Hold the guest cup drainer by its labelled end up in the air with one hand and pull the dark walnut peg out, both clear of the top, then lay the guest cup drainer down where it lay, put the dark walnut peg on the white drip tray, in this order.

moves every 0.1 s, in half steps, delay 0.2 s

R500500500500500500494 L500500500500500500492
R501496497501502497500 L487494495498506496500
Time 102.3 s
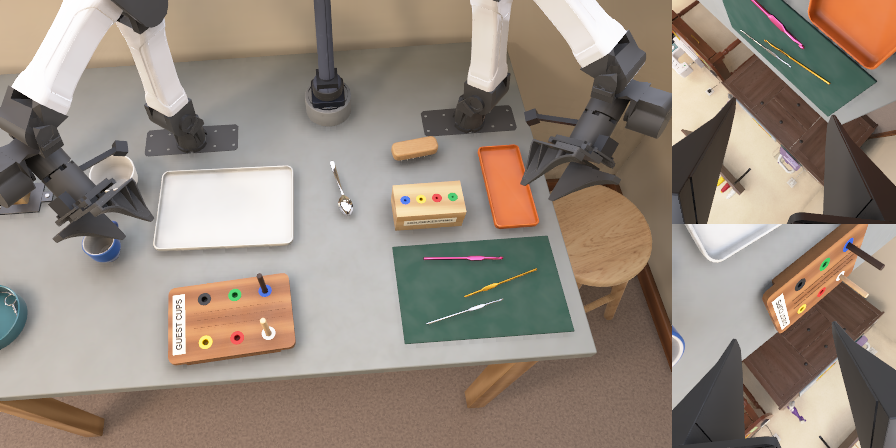C562 R405711362553567448584448519075 L584712377455553429580559493075

R501492493503502492493 L465482485496514491491
R502486486505504487500 L438470473492522486500
R505482478507506481494 L416464465490526483492
R507482471508508479500 L403466460492526482500
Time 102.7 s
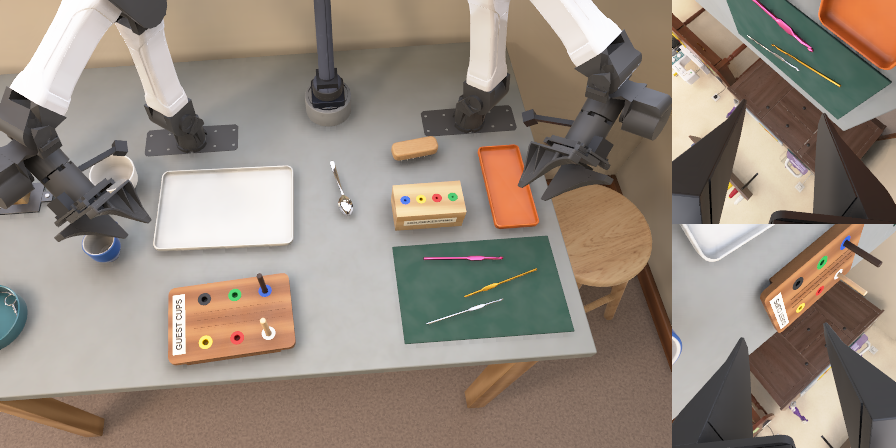C562 R406710361554566448582446517063 L579710375452554431582556487059

R506484464509510476494 L397476456493524484492
R508486459509510476500 L394480454493524485500
R510488458509508476494 L395482453493522485492
R511492456509508476500 L394480455492520486500
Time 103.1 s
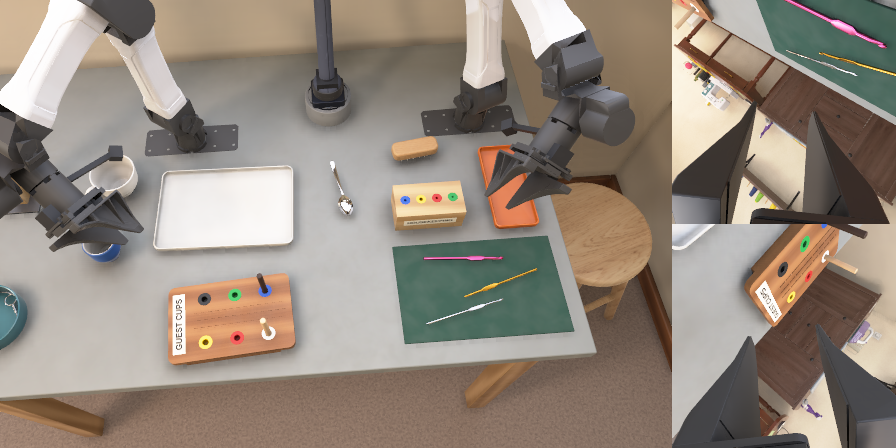C562 R407707355560561448574434509051 L560703367446556437583545468043

R512498453509508476494 L389482453492520488492
R511504451509508476500 L388488452492520488500
R509510452509508476494 L389494449492520488492
R509516452509508476500 L386494451492520488500
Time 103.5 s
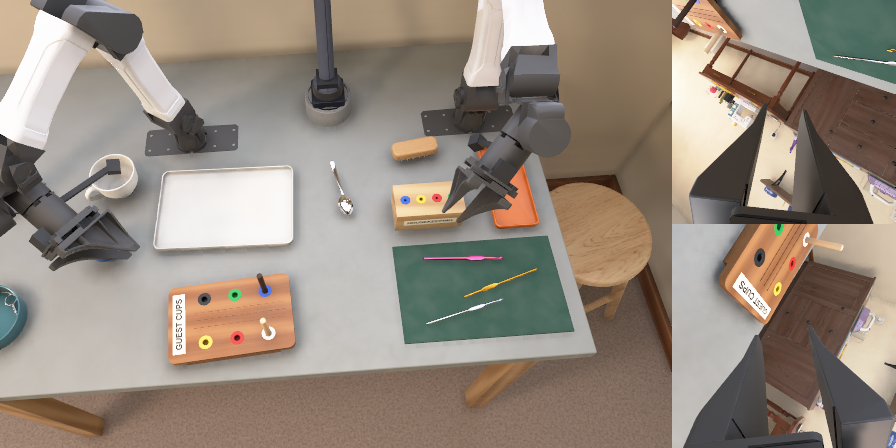C562 R409706346567554448563422501039 L538700358442558443581537455027

R508520455507508477495 L383492454494520487492
R507524457507508477500 L383496454493520485500
R506530460509508476500 L386504452492522486500
R507534466509508476500 L389514453493524485500
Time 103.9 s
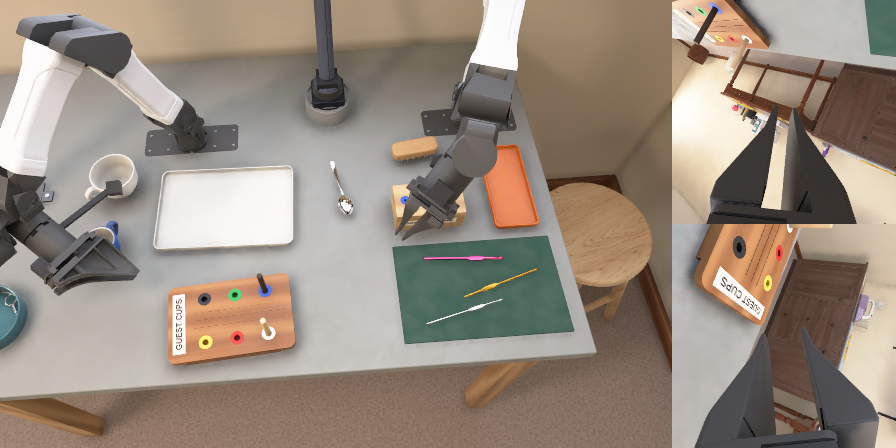C562 R410709338571546447550414492028 L516699349439560448577527442011

R506538473507508477500 L387522454493524485500
R505540482508508479500 L389534458493526484500
R506540489508506483500 L396550464492528482503
R506534493507504486500 L414566471491530480500
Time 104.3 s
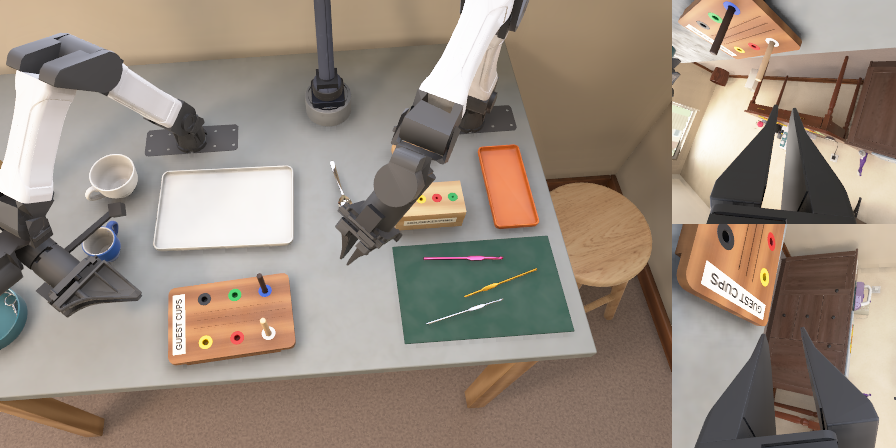C562 R411716331575538445536408486028 L494702339437563454569517429011

R505526496504502489500 L432576476493530479495
R504518500503502492500 L457570487494524483500
L474558492494520487500
L490538498496512491500
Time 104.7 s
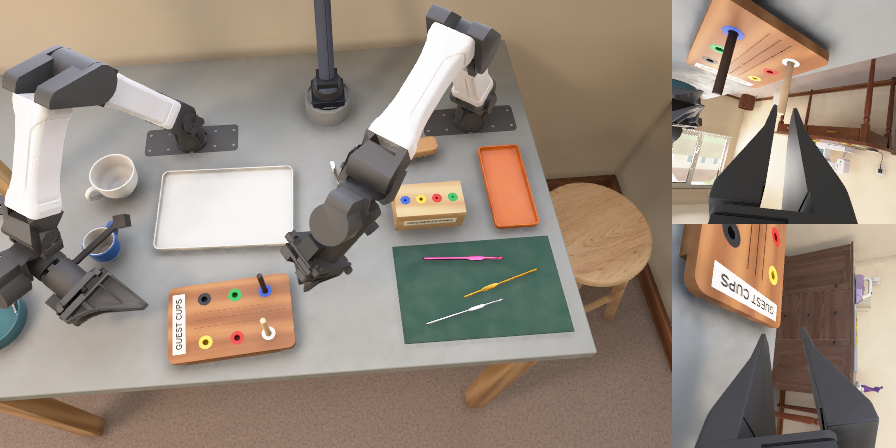C562 R411721330576534444528406481028 L478713333437568463555504416009

hold
hold
L495502498
hold
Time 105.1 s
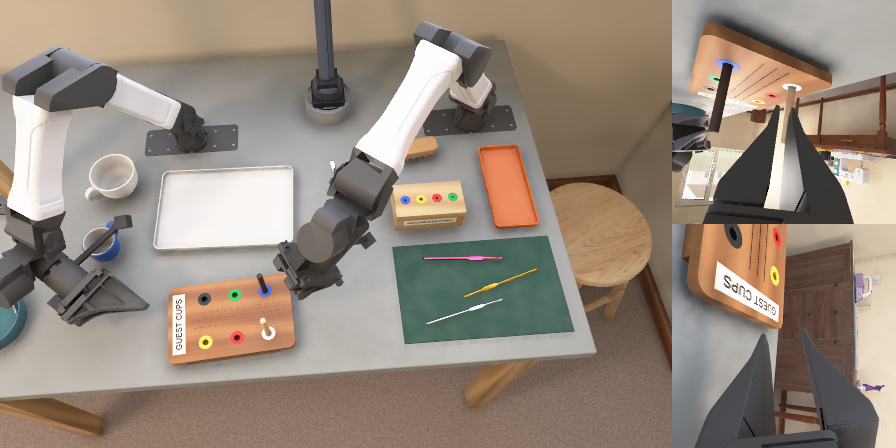C562 R412722330576533444527406481028 L477720333438571466549500413009

L487506495
L476512491498502501500
R504514500500498500500 L467520491499502503500
R511532500498494501500 L467524491
R516544502498492501500 L472528491501500502500
R520548504496492502500 L474530490499502503500
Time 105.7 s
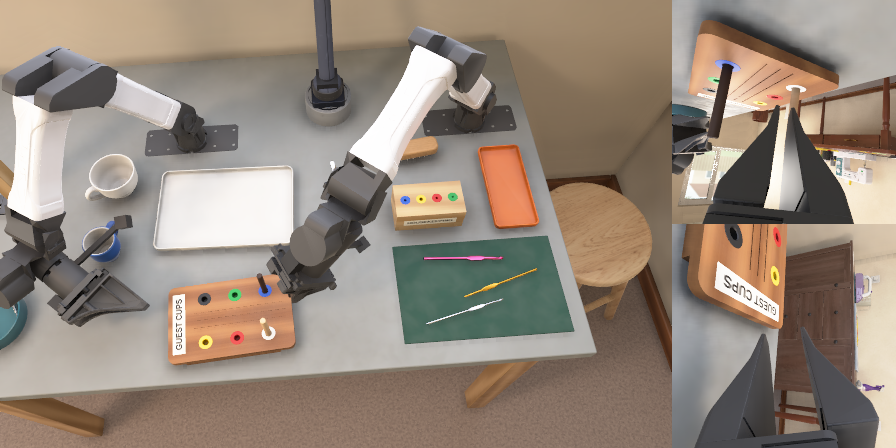C562 R412722330576533444528406481028 L473722332437570466548500412009

R523542503495490504500 L481532491
R529538500494488505500 L485532496499502503500
R531528497495488504500 L495536502503502501500
R531516495496492502500 L507542510508500494500
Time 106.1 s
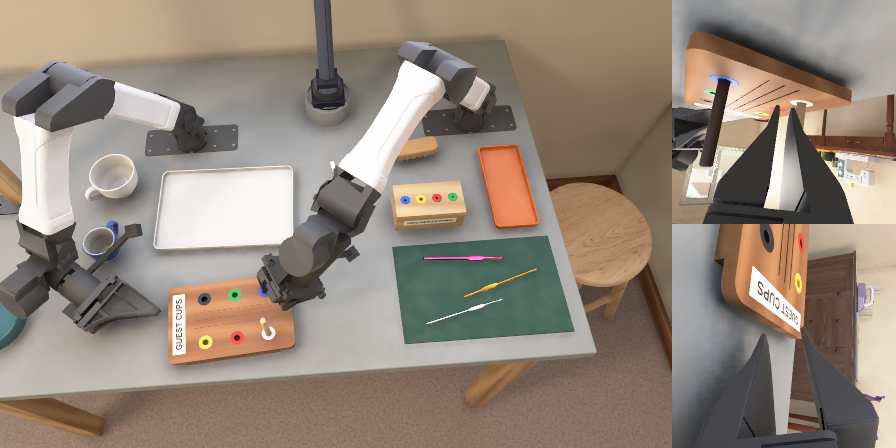C562 R415731330578534448530406485028 L469727330437570466547501412009

R529504491498494501500 L509546520511500491500
R529502491500494500500 L515550524513500490500
R527488497497490497500 L518554525515500489500
R525466502487486495495 L512552527513500490500
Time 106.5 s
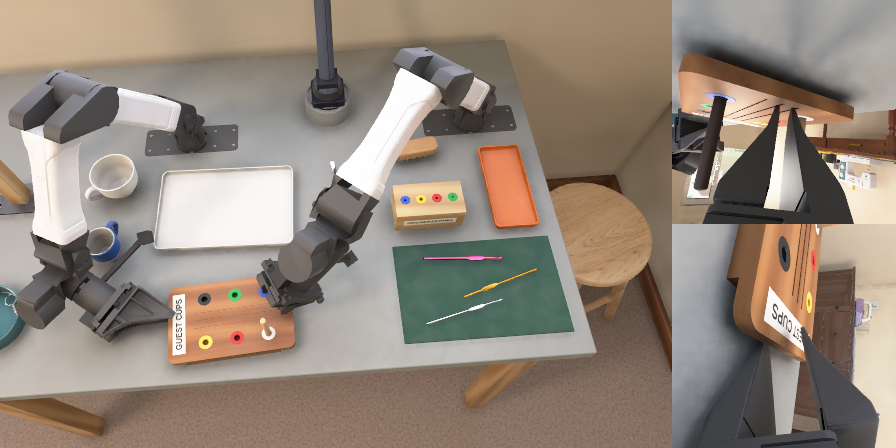C562 R421734329581534451533406490028 L468731330437570467547501412009

R525448506480482489500 L515550524513500490500
R526438510476482485497
R528442509478484481500
R530454508488486479500
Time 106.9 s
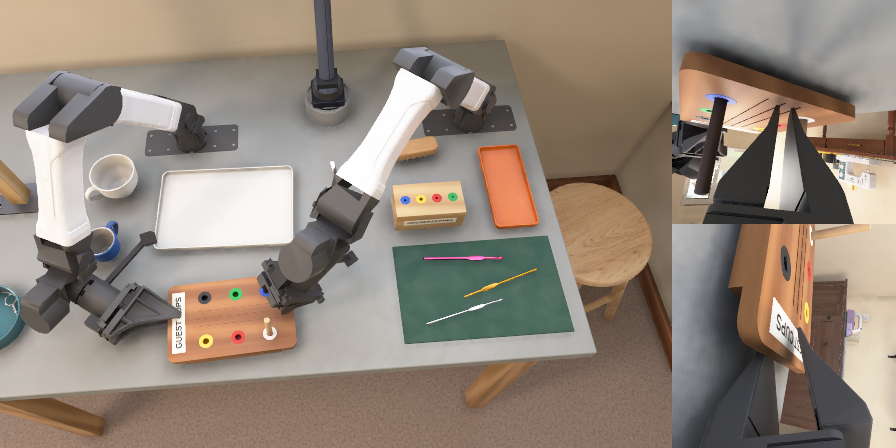C562 R424730329584530455532405498023 L468731331436570467547501412009

R527470506497490484500
R524480505500492489500
hold
R521490508501494493479
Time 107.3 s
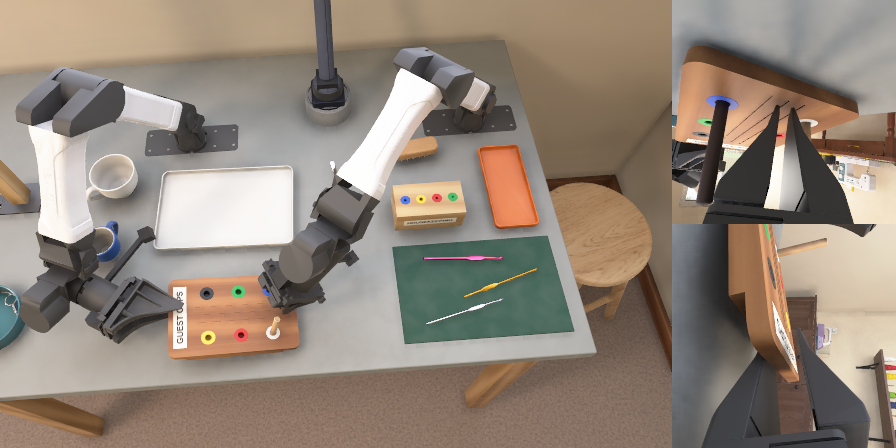C562 R428723330589518459523403509021 L469731331437570468547502412009

R519490509
hold
hold
hold
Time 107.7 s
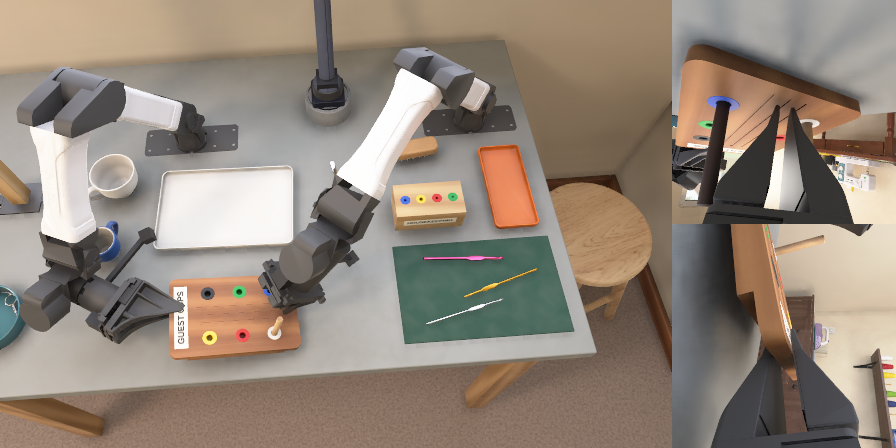C562 R428724329589518458524403509011 L469731331437570467547502412008

hold
L509514511505502498500
R521476512 L515480504499500503500
R521458512503496488500 L535462519497498503500
R517436514503502488500 L560448532498494501500
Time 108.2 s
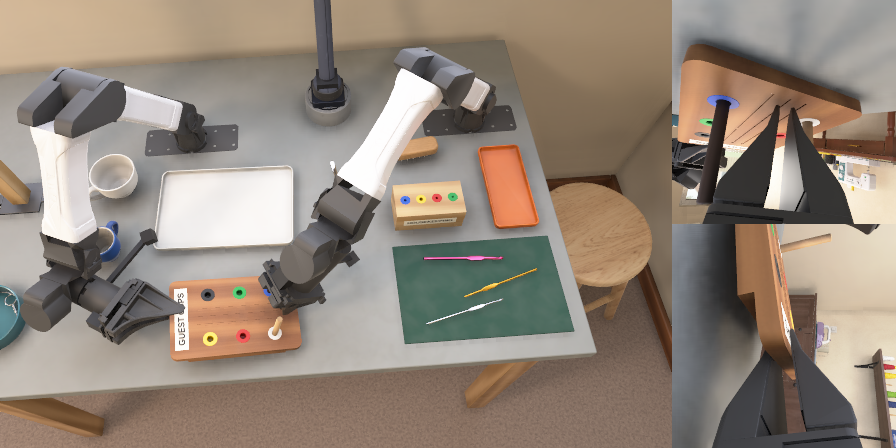C562 R428724329589519458525404510011 L469730330436570467547502412009

R519412518501506487500 L575432539497492503500
R523402522496506486500 L573420540495490504500
R529402535493504485500 L568424548496490502500
R535410543496502486500 L562432560500490500507
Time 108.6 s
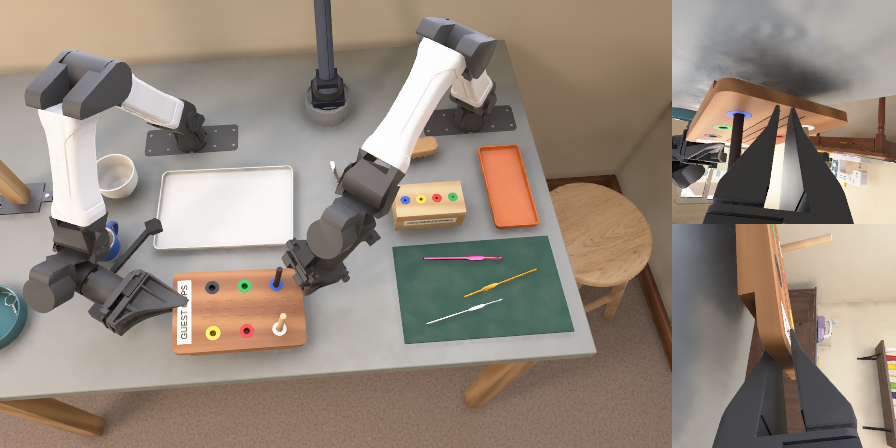C562 R431716331587517453522403505011 L481722337438570465551502414009

R542422549498500486500 L559436572504488498500
R546434547496500486500 L555432574504488498508
R549442550495500485500 L548424573502486499500
R549448550493498485500 L535418572502486499506
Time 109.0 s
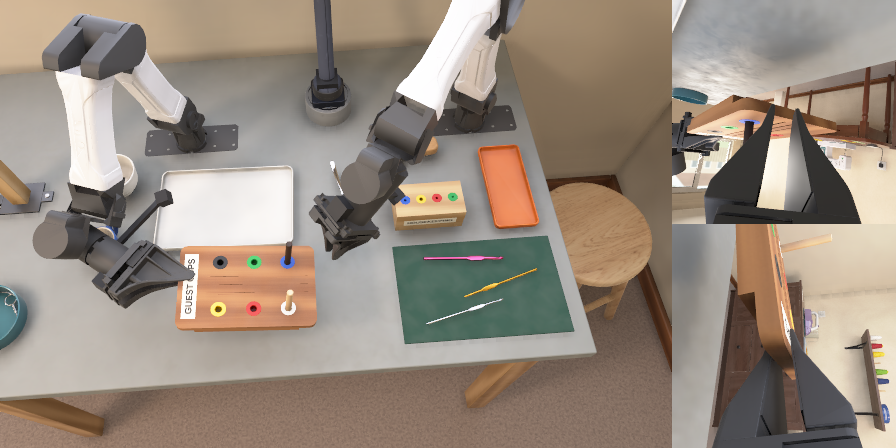C562 R438702337585510448515401505011 L492707348440569460557501418022

R546454547492498488500 L520414568502482499500
R540462541494498492500 L505414555504480498507
R534466531495498494500 L483426525502480499500
R526472523493498494500 L466448498500482500500
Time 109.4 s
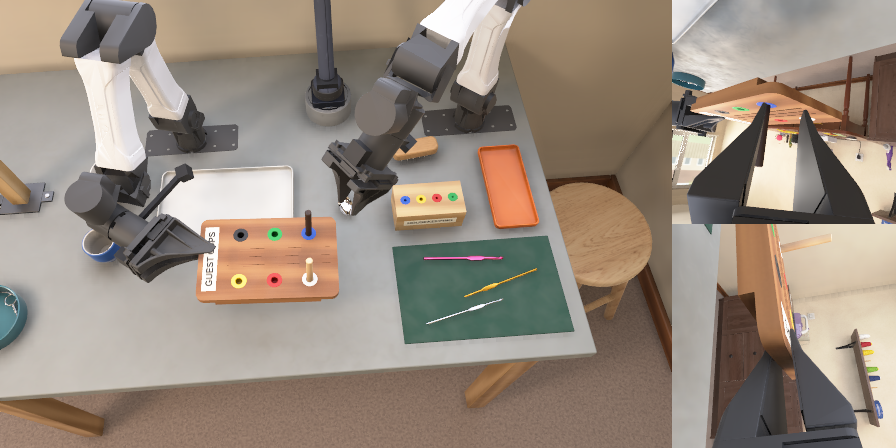C562 R447696346585502447507400506011 L498691362444569454565502424035

R515476513 L473474488500488500500
hold
R503482501495500498500
hold
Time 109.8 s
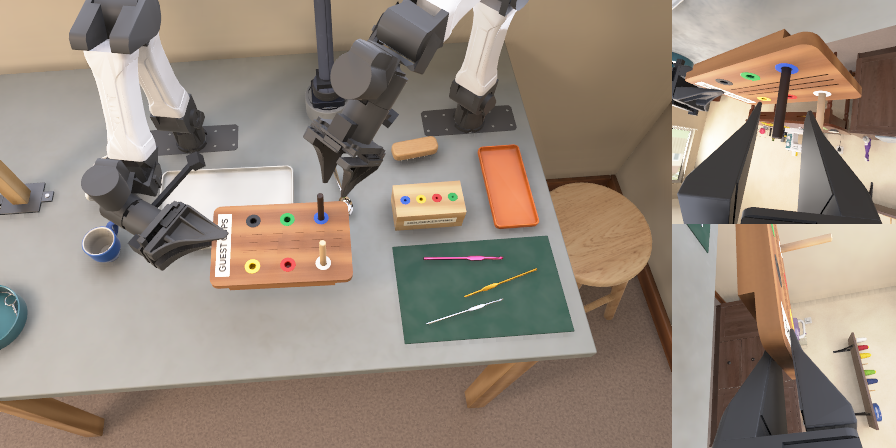C562 R451694350585500448504400507011 L493682362449569449572503431036

hold
L490504487
L479508477501500502500
L470514472499500503500
L469516475500500504500
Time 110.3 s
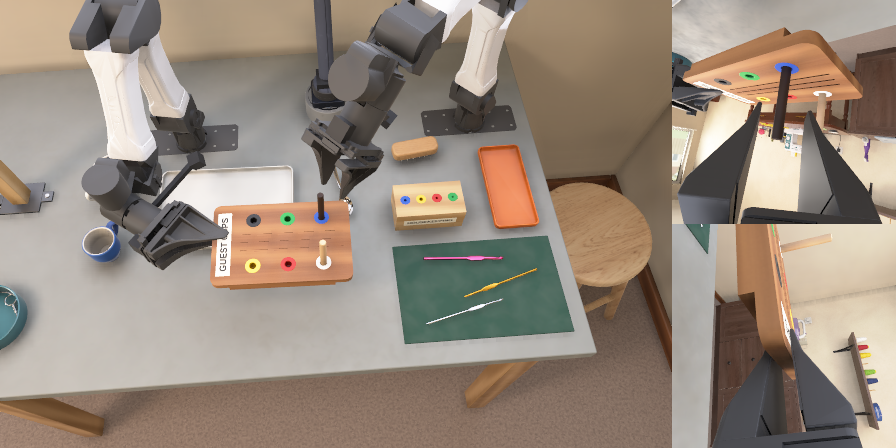C562 R451694350585500448504400506011 L492682360449569449572503431036

L475516474
L478514479499500503464
L483510488
hold
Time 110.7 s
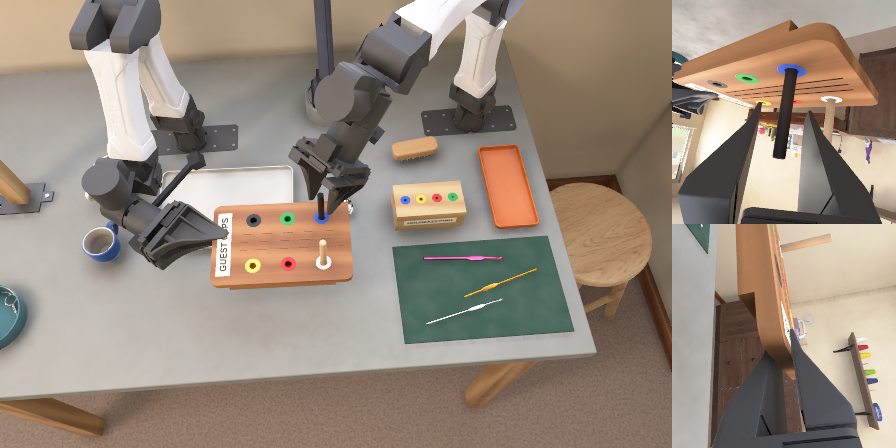C562 R451694350585500448504400506011 L487686356448568449572504431036

L496498495
L496498495
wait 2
R501492502494500501500 L484470490494502505500
R501502502493498503500 L478444481487502510500
R504510505494498505500 L475422474481500515500
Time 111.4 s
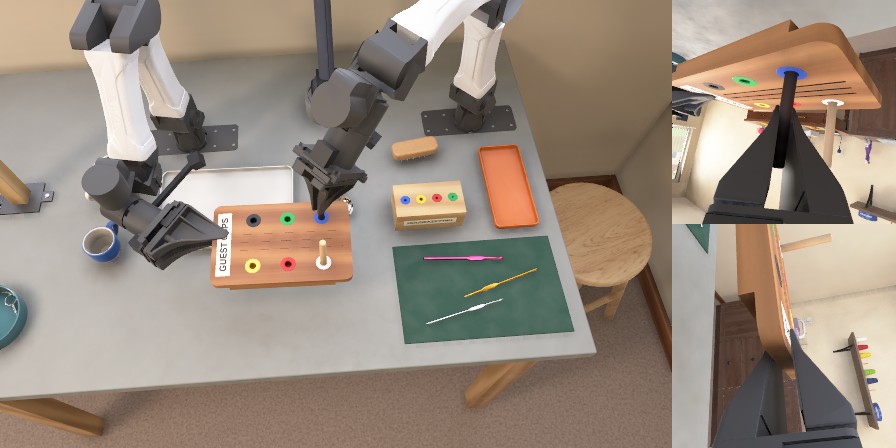C562 R451694350585500448504400506011 L487687355448568449572504431008

R505516506494498507500 L472404471476500520500
R506522508493496508500 L467390471471502524500
R508526512 L465374470467502528500
R508530512493496510500 L462366469466500531500
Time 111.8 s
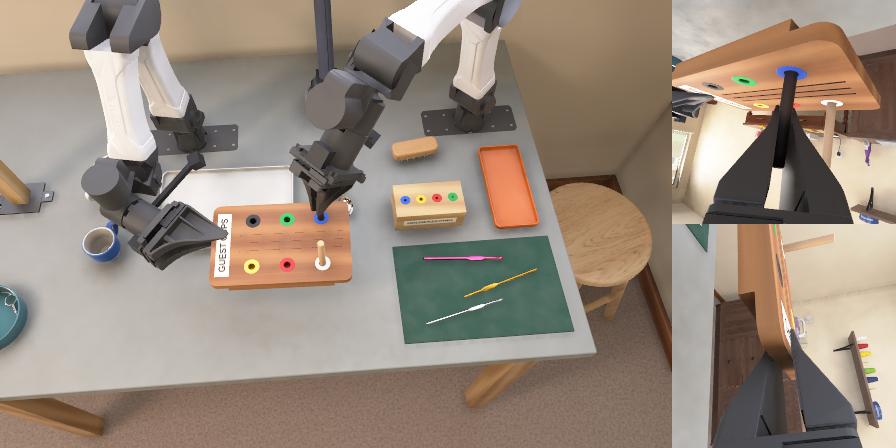C562 R451694350585500447504400506011 L486685354450570450573502431008

R507536515496494511500 L458358466462500532500
R507540516 L456350465459502536500
R507542515492494512500 L453342464458502539500
R507540516492494512500 L455342463456502539500
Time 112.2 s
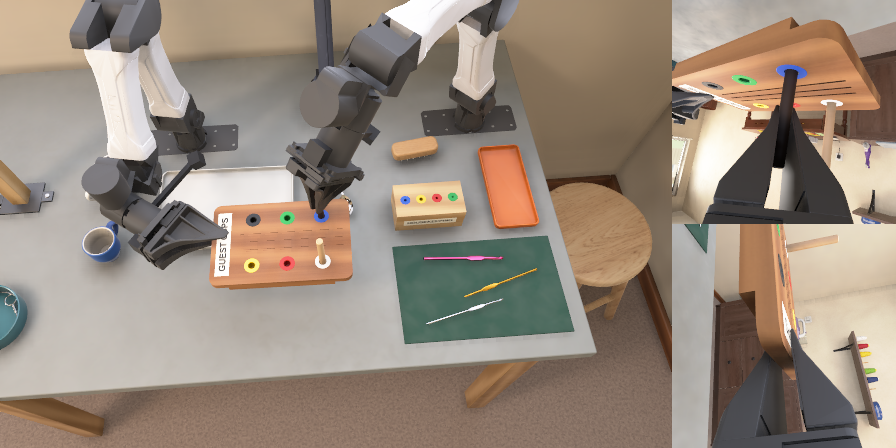C562 R451694350585500448504400506011 L486683354452572450573501431008

R508518514494494507500 L467382475
R506504508 L483430488481500517500
R502496504 L490452492485500511500
R502492504494496501500
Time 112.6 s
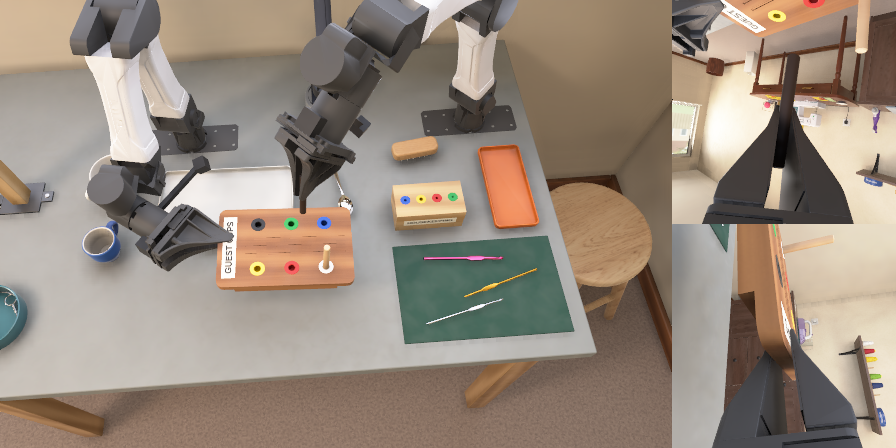C562 R452701352586505449509401506011 L481666350443557441572500430008

L497478497
hold
hold
R482490484495496502500 L491492509504496505500
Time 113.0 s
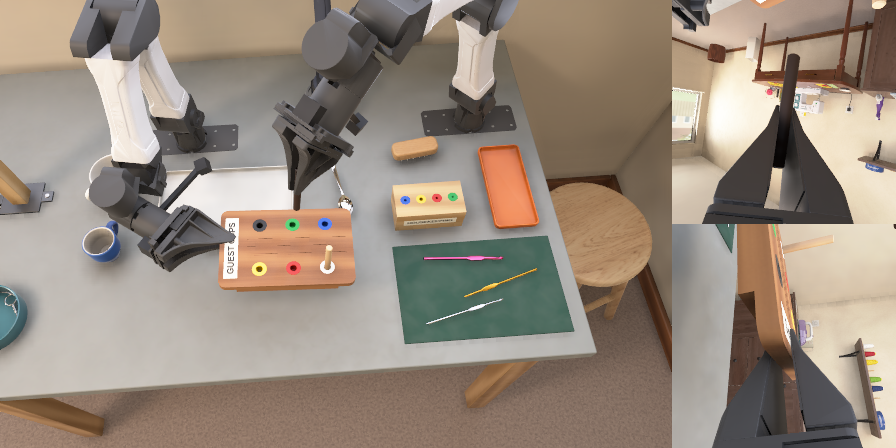C562 R452702352586505449511401507011 L480662349441553439572499430008

R461496467497494508500 L483502521513492505500
R447502450496496511500 L476514530524488505500
R442504445496496511500 L474528536529486502500
R443508447498494510500 L475538537536484501500
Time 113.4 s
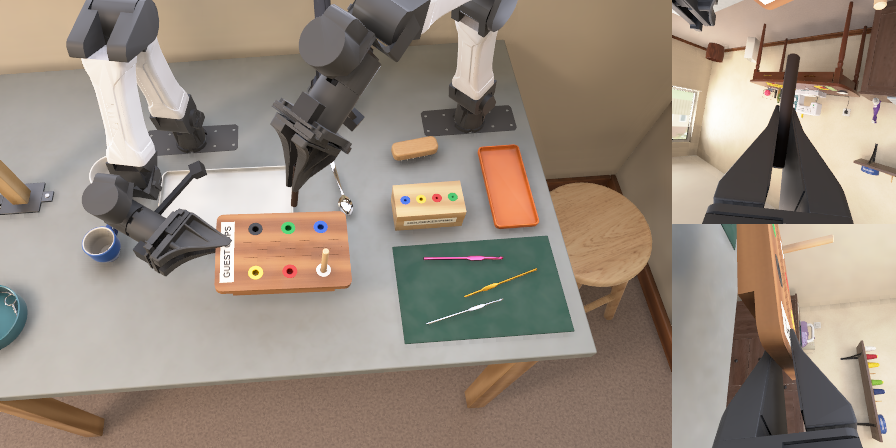C562 R449703349586508450513401507011 L479662351442554440573503432008

R446508452497492508500 L474542540537482499500
R448510458496490506500 L473540538535482500500
R449516459497488503500 L472540539533482500500
R457522467497486499500 L472542539533482500500
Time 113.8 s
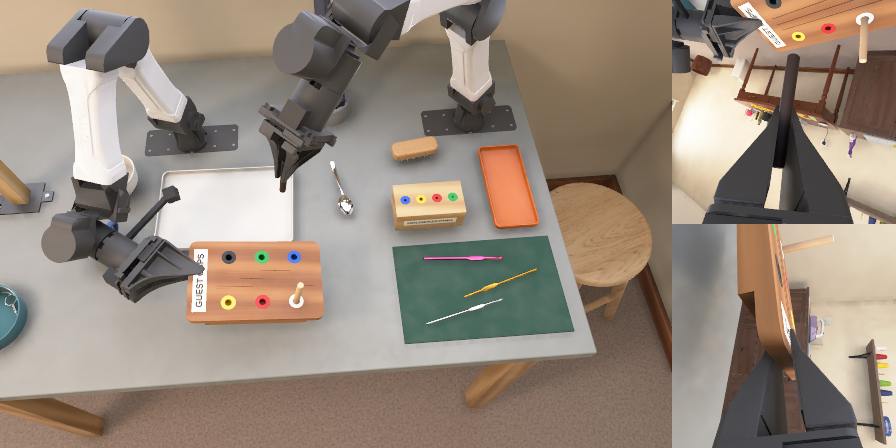C562 R437708339585517451523403506011 L474668359447566447580519443008

R469526475495486494500 L468546541535482500500
R485520487495486489500 L467550539535480500500
R498512496 L467550539534480498500
R502504499498494490500 L467552539534480498500
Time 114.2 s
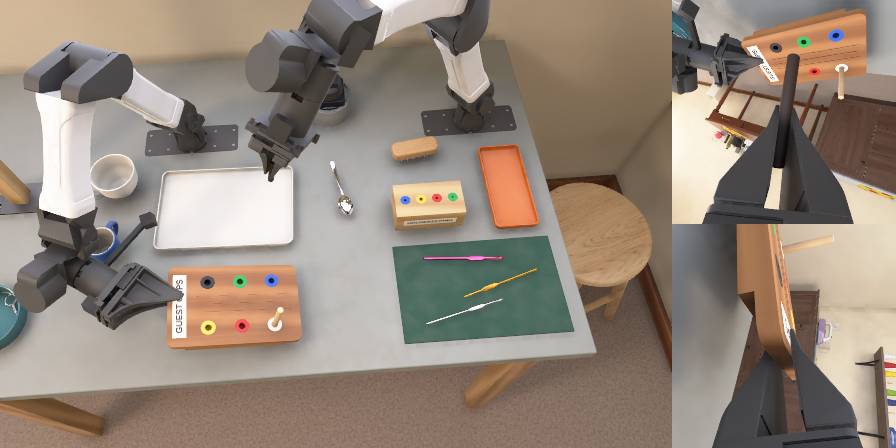C562 R428717331587522455529405508011 L468676367452577458586531458008

R500502500499498492500 L466552537534482498500
R502502499500498496500 L471550537534480498500
R502504499501500497510 L472550539533480496500
R499504498504502500507 L473552536533480496500
